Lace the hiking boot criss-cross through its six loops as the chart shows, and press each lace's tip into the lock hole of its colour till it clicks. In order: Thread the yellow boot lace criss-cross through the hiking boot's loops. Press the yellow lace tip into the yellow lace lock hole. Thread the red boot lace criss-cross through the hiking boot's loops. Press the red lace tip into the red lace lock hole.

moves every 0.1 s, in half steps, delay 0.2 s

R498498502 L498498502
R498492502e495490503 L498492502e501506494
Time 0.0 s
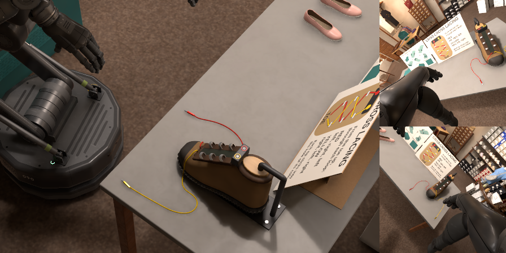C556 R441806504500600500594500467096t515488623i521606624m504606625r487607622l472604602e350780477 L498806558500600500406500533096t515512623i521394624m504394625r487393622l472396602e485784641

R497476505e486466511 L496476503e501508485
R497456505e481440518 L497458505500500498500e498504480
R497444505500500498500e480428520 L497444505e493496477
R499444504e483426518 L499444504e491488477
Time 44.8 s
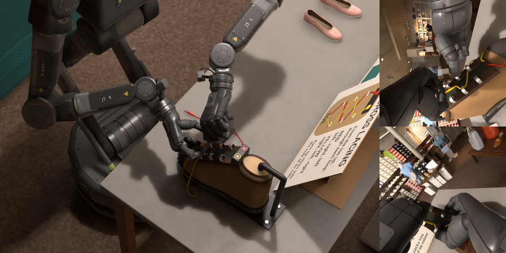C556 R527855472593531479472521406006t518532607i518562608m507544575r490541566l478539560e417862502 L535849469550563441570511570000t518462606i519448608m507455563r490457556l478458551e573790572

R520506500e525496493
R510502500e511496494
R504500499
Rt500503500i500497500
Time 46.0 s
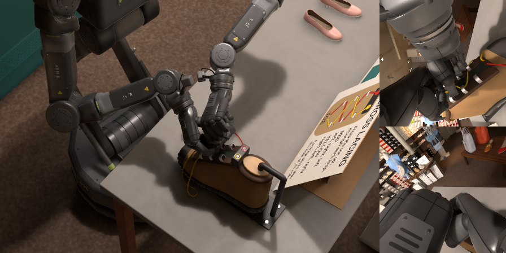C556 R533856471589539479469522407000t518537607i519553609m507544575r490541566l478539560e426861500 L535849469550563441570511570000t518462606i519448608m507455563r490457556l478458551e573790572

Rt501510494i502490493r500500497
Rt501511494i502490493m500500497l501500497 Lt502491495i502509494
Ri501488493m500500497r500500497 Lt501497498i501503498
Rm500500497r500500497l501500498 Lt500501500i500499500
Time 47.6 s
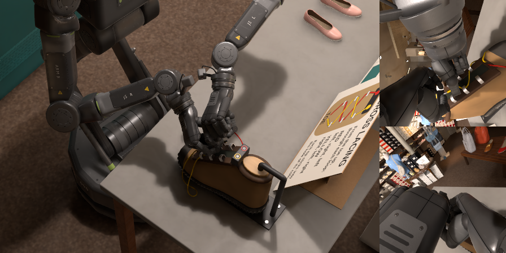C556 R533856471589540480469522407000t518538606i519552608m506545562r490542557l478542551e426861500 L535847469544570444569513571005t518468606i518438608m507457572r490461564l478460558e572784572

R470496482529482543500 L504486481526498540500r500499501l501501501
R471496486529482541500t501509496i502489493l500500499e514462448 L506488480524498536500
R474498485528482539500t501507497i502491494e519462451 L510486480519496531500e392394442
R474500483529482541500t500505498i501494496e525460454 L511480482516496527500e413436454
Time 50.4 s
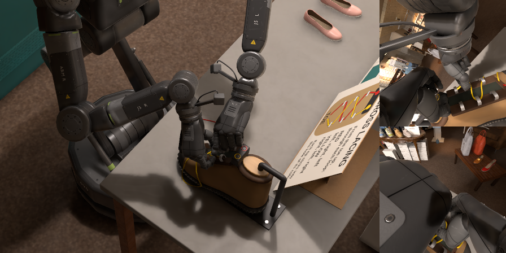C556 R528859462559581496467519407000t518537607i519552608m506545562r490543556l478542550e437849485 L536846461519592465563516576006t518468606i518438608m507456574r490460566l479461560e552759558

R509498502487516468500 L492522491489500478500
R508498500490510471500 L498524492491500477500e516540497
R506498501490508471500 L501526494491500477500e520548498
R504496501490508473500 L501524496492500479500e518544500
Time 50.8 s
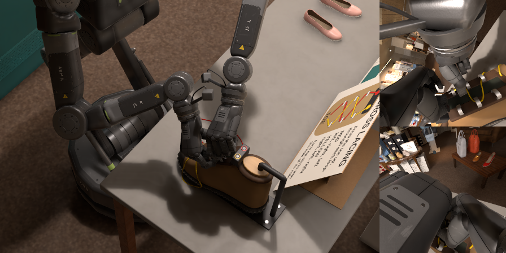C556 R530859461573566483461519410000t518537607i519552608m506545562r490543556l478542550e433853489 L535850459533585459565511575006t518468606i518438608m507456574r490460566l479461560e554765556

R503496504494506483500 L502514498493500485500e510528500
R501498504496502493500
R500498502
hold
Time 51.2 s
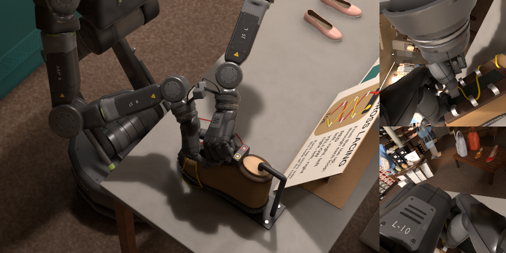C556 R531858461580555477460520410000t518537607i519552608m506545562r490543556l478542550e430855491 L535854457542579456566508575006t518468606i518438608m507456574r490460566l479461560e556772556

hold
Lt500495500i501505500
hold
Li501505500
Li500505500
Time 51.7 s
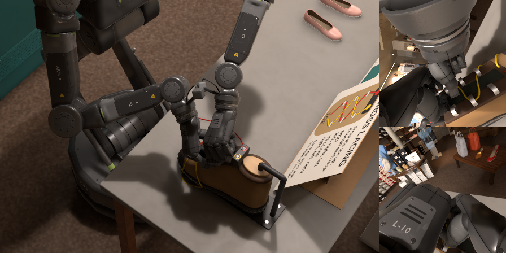C556 R531858461580555477461520410000t518537607i519552608m506545562r490543556l478542550e430855491 L535853457541579456566508575000t518464606i519442608m507456574r490460566l479461560e556772556

Li500505500
Lt500499500i500505500
Lt500498500i500501500
Lt500496500i500499500
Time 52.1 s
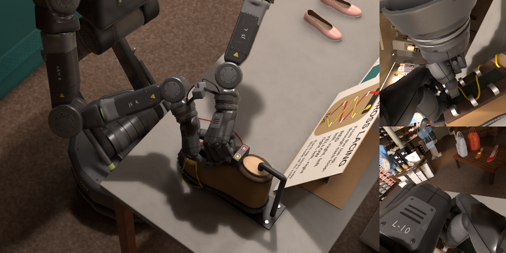C556 R531858461580555477461520410000t518537607i519552608m506545562r490543556l478542550e430855491 L535853457541579456566508575000t518463606i519447608m507456574r490460566l479461560e556772556

Rt500506496 Lt500497498i501504498m500500499l500500499
Lt501495496i502508495m500500497r500500497l500500497
Rt500505497i501495497m500500501r500500501l500500501 Lt501498498i501506497
Rt500502498i500501498m500500502r500499504 Lt500496497i500506497m500500497r500500497l501500497
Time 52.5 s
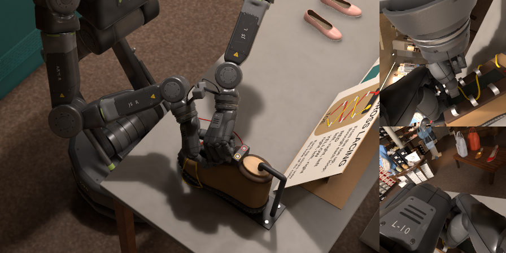C556 R531858461580555477461520410000t518537607i519552608m506545562r490543556l478542550e430855491 L535853457541579456566508575000t518461606i520448608m507456573r490460565l479461559e556772556

Rt500497499i499508499m500499507r500498508l501498505 Lt500495497i500506497m500500497r500499498l500499498
Rt500495500i499509500m500499510r500499506l501498508 Lt500494497m500500497r500499498l500499498
Ri499508501 Lt501493497i502507496m500500497r500499498
Ri500503501m500500505r500500502 Lt501492496r500499498l500499498
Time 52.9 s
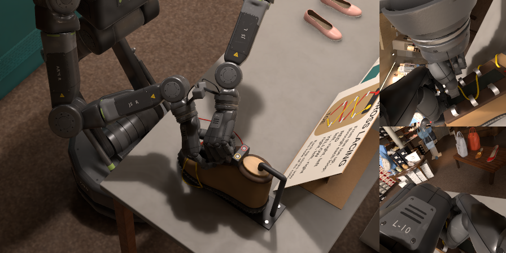C556 R531858461580555477461520410002t518534606i518559607m506543569r490541563l478540556e430855491 L535853457541579456566508575000t517462606i519448608m507456569r490459561l479460555e556772556

R497494505497500496500i500501500 L500492502495500495500t501492496i500508495m500500498
R487490507492500489500r500500502 L502486502485500487500t501492495i498509493r499499498e530536516
R479486508486500480500r500499501e478504504 L505478503479498476500e542556524
R477484509481500475500r500499501e449510512 L507474505473498469500t502491495i498510493m500499498r500499498l500500499e540566525
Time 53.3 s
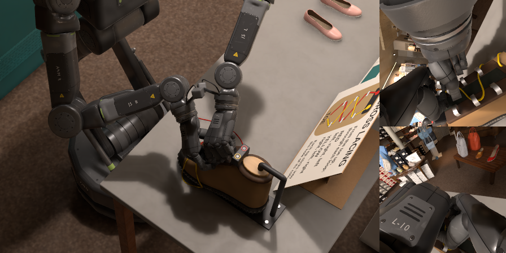C556 R530857461582552476461519410007t518531607i518562608m506543574r490541565l478539559e428855492 L536852456544576453566508575000t518461606i524449609m507456566r490458559l478459554e558774557

R477482507480498471500e444506516 L503472504475500468500e523548514
R474482501483494469500e435502511 L500474502481500475500t503489494i502511493l500499498
R477482497488490472500e438498507 L498476500489500488500
R485486495495486476500e450496504 L498480502500500500500
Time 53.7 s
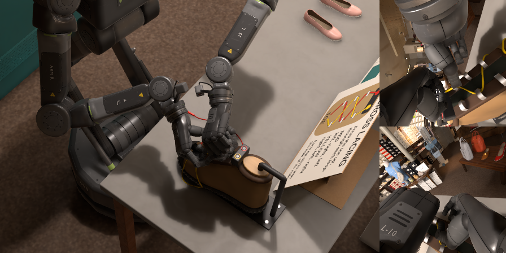C556 R526854462590533472466515407006t518532606i518562608m506543574r490540566l478540559e418857494 L537847457558558443567507574000t517461606i519449608m507455564r490457557l478459552e563783561

R493488493501486484500e460496506 L497482505506500509500m500500498r499500499
R494490493501486485500e466496505 L497484507509500514500
R495492495500488490500e475498505 L497486505509500513500
Re484498501 L499492504
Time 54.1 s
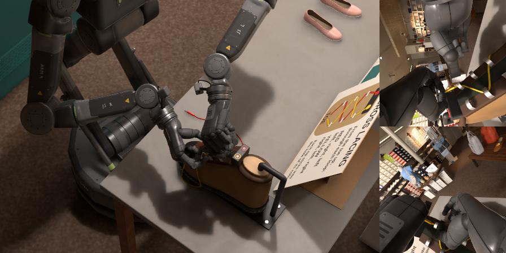C556 R524851460596520480477518404006t518532606i518562608m506543574r490540566l478540559e409856495 L536844457556561444566508574000t517461606i519449608m507455563r490457557l478458551e563779561

hold
hold
hold
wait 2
R499496504
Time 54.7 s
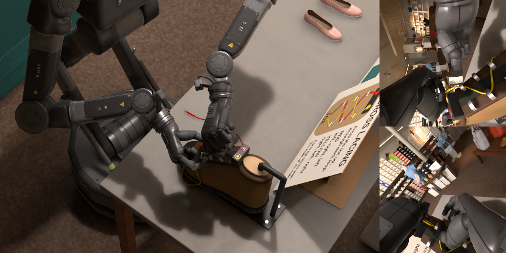C556 R524851460597518483480518404006t518532606i518562608m506543574r490540566l478540559e407856495 L536843457554564445566508575000t517461606i519449608m507455562r489457557l478458551e563777561

hold
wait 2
R527484505507510513500 Lt505483490i504515488m500500501
R553474508511516524500 Lt505480487i504518485
R557480509511514522500
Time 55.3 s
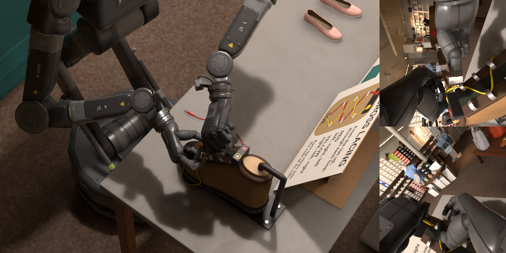C556 R525850460596521481477519404006t518532606i518562608m506543574r490540566l478540559e410856495 L536843457554564445566508575000t517461606i519449608m507455563r489457557l478458551e563777561

R539496502
R520504498 Lm500500499
R510502498
hold
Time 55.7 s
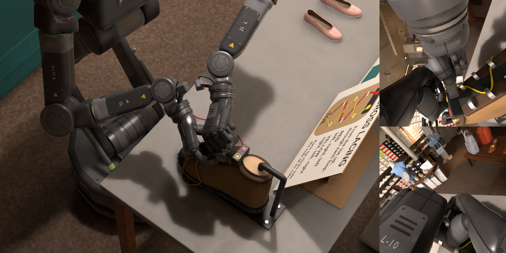C556 R533849460592532477469521407006t518532606i518562608m506543574r490540566l478540559e424857494 L537843457554564446566508575000t517461606i519449608m507455563r489457557l478458551e563777561

R504498501t500503500i500497500
Rt500505500i500495500
Ri501495500
Ri501495500
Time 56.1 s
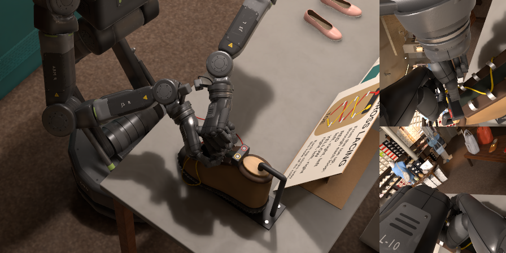C556 R534849460592531477469521407002t518534606i518560608m506543574r490540566l478540559e425857494 L536843457554564445566508575000t517461606i519449608m507455562r489457557l478458551e563777561

Ri501495500
Rt500496500i500495500
Rt500501498i500497498
Rt501510494i502490493m500500498r500501498l501500498
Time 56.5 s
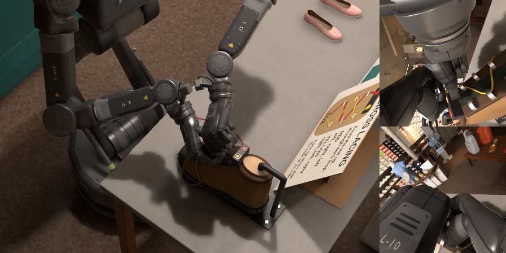C556 R534849460592531477469521407000t518535607i519554609m506543574r490540566l478540559e425857494 L536843457554564445566508575000t517461606i519449608m507455562r489457557l478458551e563777561

Rt502518489i503485488m500500497r500500497
Rt502516491m500500497l501500497
Rt502518490i503483489m500500497r500500497 Lt504484491i503515489
Rt502516490i503484489m500500497r500500497l500500498 Lt502494497i501506497
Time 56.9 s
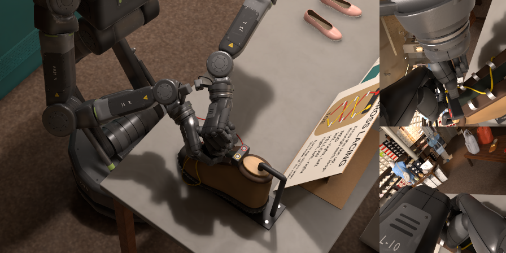C556 R534849460592531477469521407000t518537605i520553607m506543571r490540563l479540557e425857494 L536843457554564445566508575000t517461606i519449608m507455562r489457557l478458551e563777561

Rt501512493i502487492m500500497r500500497l500500498 Lt500501500i500499500
Rt501508495i502492495m500500497r500500497l500500498 Lt500502500
Rm500500497l500501498 Lt500502500i500498500
Rm500500497r499501497l500501498 Lt500503500i500497500
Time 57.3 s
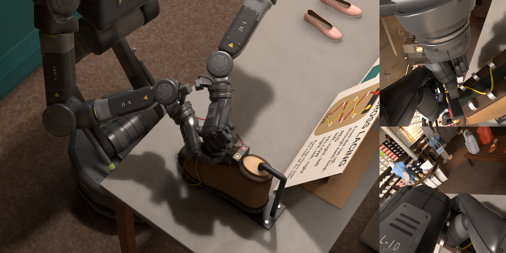C556 R534849460592531477469521407000t518537606i519552608m506544567r491540560l479540554e425857494 L536843457554564445566508575000t517462606i519448608m507455562r489457557l478458551e563777561

Rm500500497l500501498 Lt500506500i499493500m500500502r500501501l500501501
Lt501506501i499492500m500501506r500502504l500500503
Rm500501498r500501499l500501499 Lt501503500m500502507r500501504l501502505
Lm499501507l501501503
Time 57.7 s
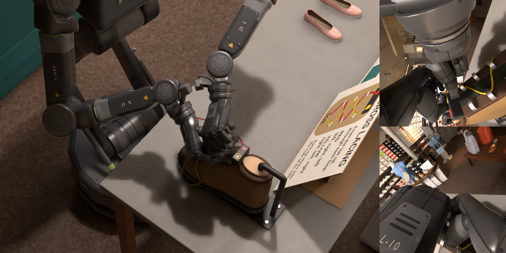C556 R534849460592531477469521407000t518537606i519552607m506544564r490541557l478541552e425857494 L536843457554564445566508575004t517468606i519441608m507456565r490459558l478459553e563777561

L500494502500500502500m499500506r501502503l501502503
Rt501509495m500501500r500502499 L501480504509500513500i500500499r501502504l501501503
L505464505517500523500e487438505
L524462520517500525500l500500502e505444524
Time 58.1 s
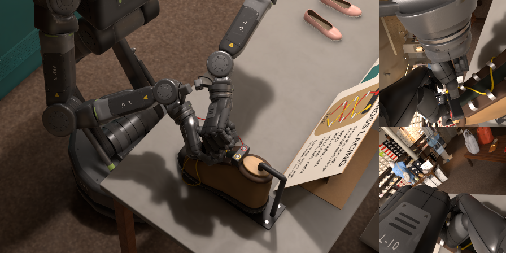C556 R534849460592531477469521407000t518537606i519552608m506545562r490542556l478542551e425857494 L536842457552567447566508575006t518468606i518438608m506457573r490461563l479461557e562775561

L546474537514500520500m500500501r500499501e526468540
L563486550511500516500l500500501e537478552
L561486547511500514500r500499501e528474545
L539492531e514480528
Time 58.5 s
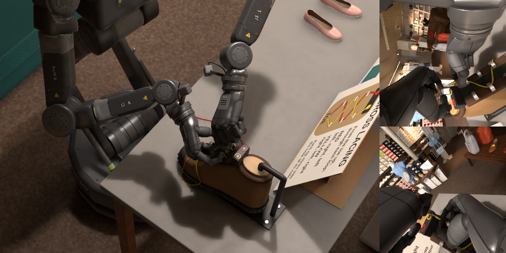C556 R534849460592531477469521407000t518537606i519552608m506545563r490543556l478542551e425857494 L543837463542579454565510576006t518468606i518438608m506457574r491460565l479461559e566767568

L515494513
hold
L498498502500500500500
L498498502
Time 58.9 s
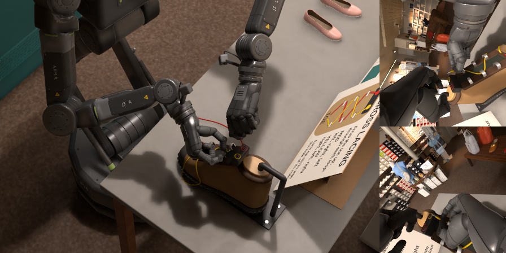C556 R534849460592531477469521407000t518537606i519552608m506545563r490543556l478542551e425857494 L548837467539581457564510576006t518468606i518438608m506457574r491460566l479461559e568764572

R500488502493504493500 L508492490492506500500
R502474500478514480500e506512517 L521484465479518496500
R504464499465520470500 L534476446466526495500
R506458499460522465500t501510494i502491494e523530552 L539476441462530493500
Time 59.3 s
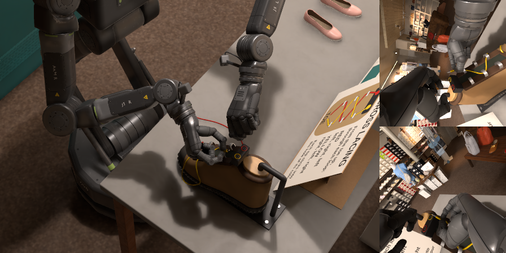C556 R534847459593525471467517407000t518537606i519552608m506545563r490543556l478542551e426858496 L550835464537578450568514572006t518468606i518438608m506457574r491460566l479461560e569766572

R506456499468518472500t501512493i502489493e527530554 L536476448466526493500
R504456499482510483500t502514491i503487491 L525482464474520495500
R504446497t502515491i503486491 L519486472481514496500
R504430497500502498500 L520484469479516496500
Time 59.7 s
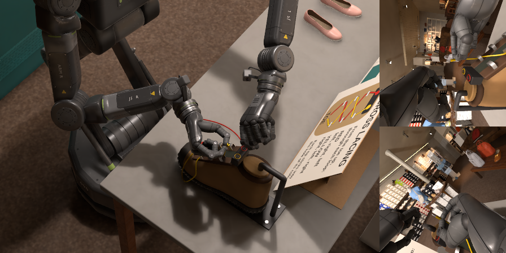C556 R536838458591501458458504409000t518537606i519552608m506545563r490543556l478542551e430863503 L556831452529564429580524555006t518468606i518438608m506457574r491460566l479461560e568772569

R505420497e536484478 L523482463475518497500e491544477
R507416496t501511493i502490493m500500499l500500499e540478474 L527482460475520497500e489556474
R509412496t501509495i502492495e541476471 L523484465477518497500e484556473
R509408496e545474472 L517486472481514496500e483546475
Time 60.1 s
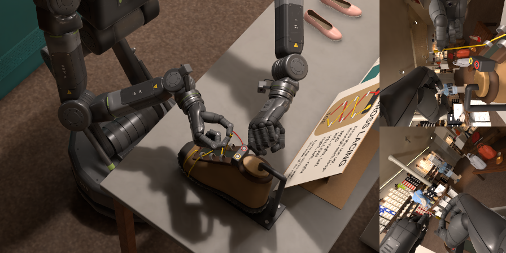C556 R537824457591500457458505410000t518537606i519552608m506545562r490543556l478542551e436860500 L561827445521551417586530541006t518468606i518438608m506457574r491460566l479461560e567780565

R507404496m500500501e549470472 L509490484487508497500e486532482
R507400494e555464470 L505494495
R507402496e552456463
R507412496e545452462
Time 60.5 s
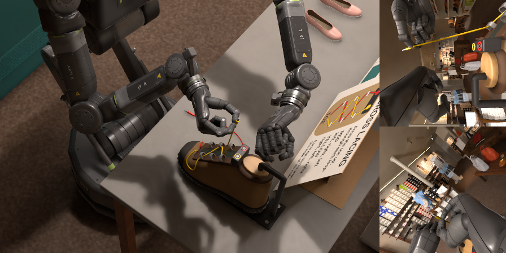C556 R539806456591500458458505410000t518537606i519552608m506545562r490543555l478542550e446854495 L563825440517543411590531532006t518468606i518438608m506457574r491460566l479461560e564786561

R505428497e535460470
R504452497e525474485
R500476498495496505500e509490492
R496498499489492515500e482502491
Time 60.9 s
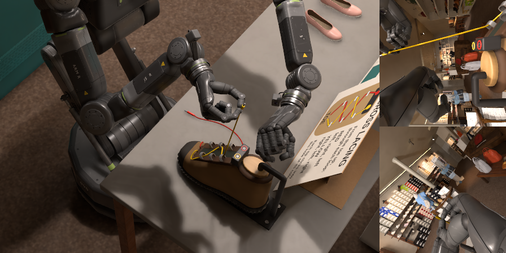C556 R540791454591500458458505410000t518537606i519552608m506545563r490543555l478542550e454846489 L563826440517543411590531532006t518468606i518438608m506457574r491460566l479461560e564786561

R489516496481484526500
R486528491473478540500
R483536487467474548500t502510494i502491494l500500501
R483536487463472550500e403464442
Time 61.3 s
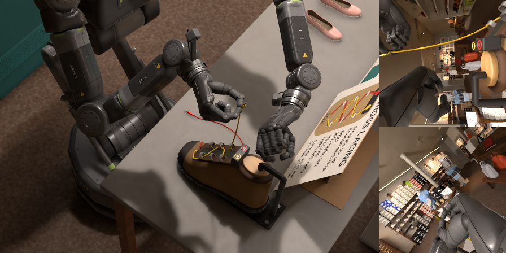C556 R539794454593511466467488406000t518537606i519552608m506545563r490543555l478542550e446846485 L564825440517543411590531532006t518468606i518438608m506457574r491460566l479461560e564786561

R484536491464470552500e404452442
R484534491464470552500t501511493i502490493l501500500e412442447
R486536491464470552500t502513492i503488492e419438455
R486536491466472552500t502515490i503487490e429434461
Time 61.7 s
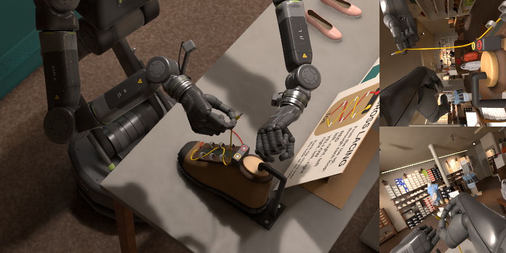C556 R536803451590537478495457410000t518537606i519552608m506545563r490543556l478542551e427838474 L563826440517543411590531532006t518468606i518438608m506457574r491460566l479461560e564786561

R486534491466472552500t502517489i503485489
R488534490464472552500t503519487i504483487
R488536490464470552500t503520486i504482486
R488536490464472552500
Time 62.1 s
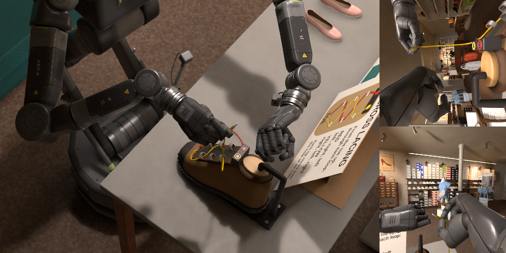C556 R533812449576562482530441425000t518537606i519552608m506545563r490543556l478542551e415825467 L563826440517543411590531532006t518468606i518438608m506457574r491460566l479461560e564786561

R489532494463472546500
R496528501457472539500
R503524505451472528500t502516489i503485489m500500499
R511518512444470517500t501512493i502489493r500501499l500501499
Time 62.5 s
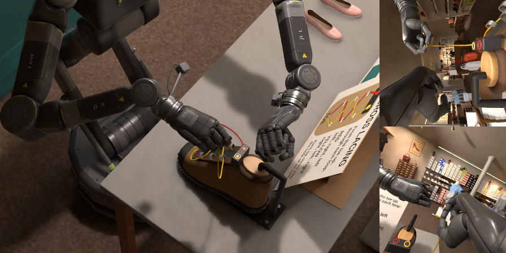C556 R530820447557578475561439450000t518538606i519552608m506545563r490543556l478542551e411815464 L563826440517543411590531532006t518468606i518438608m506457574r491460566l479461560e564786561

R515514515442470508500t501510494i502491494e490496500
R516514517440468506500t501512493i502489493e492500502
R515514515440468506500t502514491i503487491r499499500l500499501e492502502
R515514515442468506500t502516489i503486489m500500501
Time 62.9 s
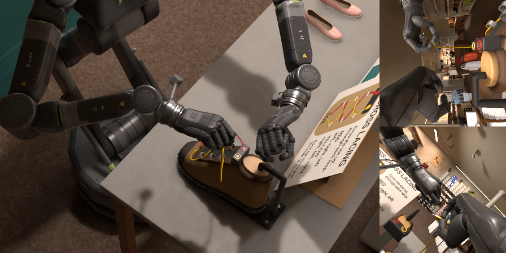C556 R532823448557570458574433489000t518537606i519552608m506545562r490544555l478543550e409814463 L563826440517543411590531532006t518468606i518438608m506457574r491460566l479461560e564786561

R516516517442468506500t503518488i504484488r500499501
R516516517442468504500t503520487i504482486
R516516517442470504500l501500500
R516516517440470506500
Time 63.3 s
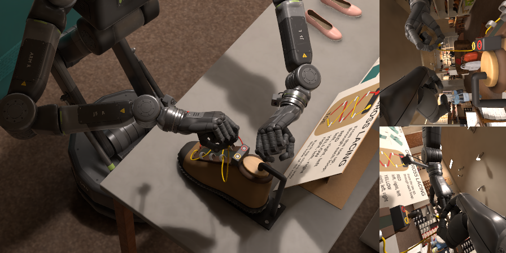C556 R536825450566553446574440532000t518538606i519552608m506545563r490543556l478542551e408815464 L563826440517543411590531532006t518468606i518438608m506457574r491460566l479461560e564786561

R516514517440468506500
R515512515442468506500
R515516515442470506500
R515516515440470506500
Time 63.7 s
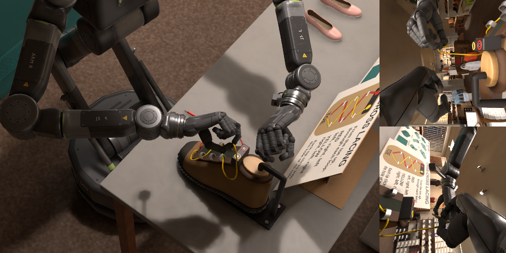C556 R539828453576532444565463567000t518538606i519552608m506545563r490543556l478542551e410815464 L563826440517543411590531532006t518468606i518438608m506457574r491460566l479461560e564786561

R515518513448472505500
R511524512458476504500
R506526509474486503500
R503524505488494502500t502518488i504483487
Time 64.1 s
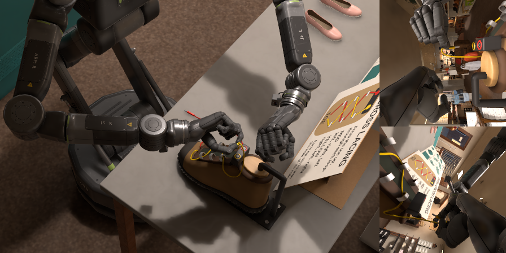C556 R542832455586515451551493586000t518538606i519552608m506545563r490543556l478542551e413815463 L563826440517543411590531532006t518468606i518438608m506457574r491460566l479461560e564786561

R501516504t502513491i503487491m500500499r500501499
Rt501509494i502491494l500501499
Rt501508495i502492495
hold
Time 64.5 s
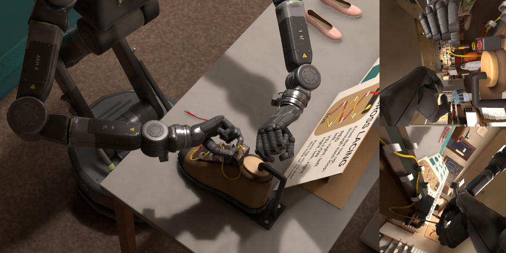C556 R543836456587514452548498587000t518537606i519552608m506545562r490544555l478542550e413817464 L563826440517543411590531532006t518468606i518438608m506457574r491460566l479461560e564786561

Rl500499501
R500498502
hold
hold
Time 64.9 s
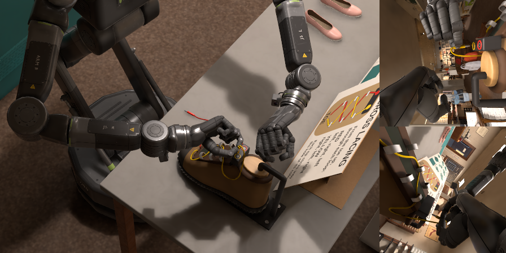C556 R543836456587514452549498587000t518537606i520552608m506545562r490544555l477542551e413817464 L563826440517543411590531532006t518468606i518438608m506457574r491460566l479461560e564786561

L499496504
hold
L499496504
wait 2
R500502502502500498500
R500506500505500495500
R500508500
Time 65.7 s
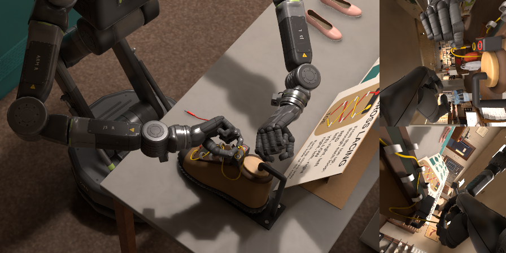C556 R543836456587514452548498587000t518537606i520552608m506545562r490544555l477542551e413818464 L563825440517543411590531532006t518468606i518438608m506457574r491460566l479461560e565786562

R500506502
R501504504
R501504504
R500506502
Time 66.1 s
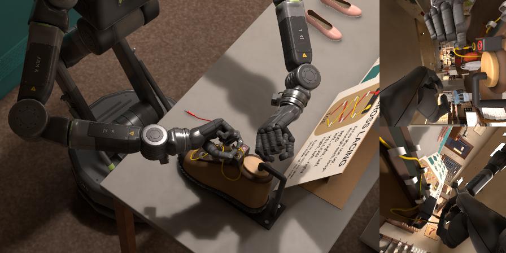C556 R543838455587513453548495587000t518537606i520552608m506545562r490544555l477542551e413821465 L563825440517543411590531532006t518468606i518438608m506457574r491460566l479461560e565786562

R500508502
Rt501511494i501490493m500500501r500499501l501500500
Rt502513492i501488491
Rt502515491i502486490
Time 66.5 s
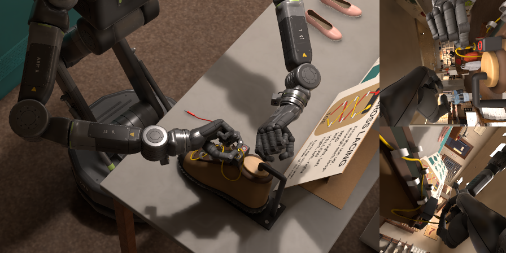C556 R543839455587513453548495587000t518537606i520552608m506545562r490544555l477542551e414822466 L563825440517543411590531532006t518468606i518438608m506457574r491460566l479461560e565786562

Rt503517489i503484488
Rt504519487i504483486
R501504504i504482486
R499508504
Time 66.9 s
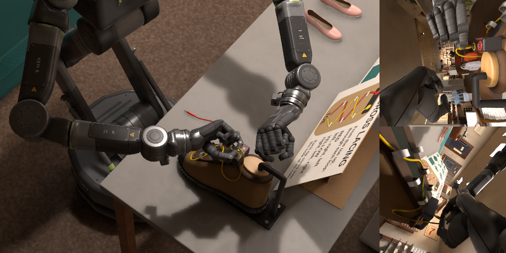C556 R543839455587513453548495587000t517538606i519552608m506545563r490543556l478542551e414822466 L563825440517543411590531532006t518468606i518438608m506457574r491460566l479461560e565786562

R499512504
R501514504
R501516504
R501518504
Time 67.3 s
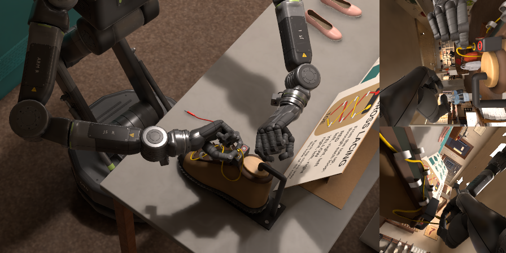C556 R543840455587513453548495587000t517538606i519552608m506545563r490543556l478542551e414823466 L563825440517543411590531532006t518468606i518438608m506457574r491460566l479461560e565786562

R501520504
hold
hold
hold
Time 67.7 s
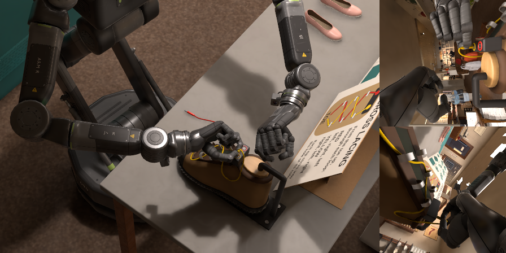C556 R543841456587513453548495587000t516538605i519552608m506545563r490543556l478542551e414824467 L563825440517543411590531532006t518468606i518438608m506457574r491460566l479461560e564786561

R499504504
R499500504
R501496504500500500500
R501492504
